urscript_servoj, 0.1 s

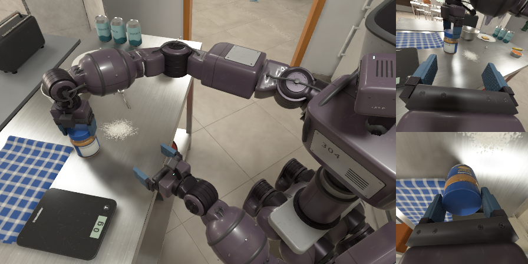R joints 83 77 -51 61 -92 95 127, 739 -554 107, 0 1 -100, -83 56 1, 72. L joints 77 7 -50 88 -143 21 12, 615 -311 129, 29 -96 -1, -96 -29 0, 94. Torso joints 156. Camera 772 89 741, -40 -52 -76, -82 57 5
servoj([1.4410, 1.3525, -0.8861, 1.0620, -1.6063, 1.6664, 2.2116]) # right
rq_move(59) # right
servoj([1.3386, 0.1272, -0.8734, 1.5293, -2.4993, 0.3713, 0.2064]) # left
rq_move(0) # left
set_torso([0.156])

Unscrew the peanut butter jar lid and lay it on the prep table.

servoj([1.4386, 1.3715, -0.8790, 1.1079, -1.5963, 1.6763, 2.2417]) # right
rq_move(85) # right
servoj([1.3373, 0.1275, -0.8722, 1.5326, -2.5011, 0.3734, 0.2068]) # left
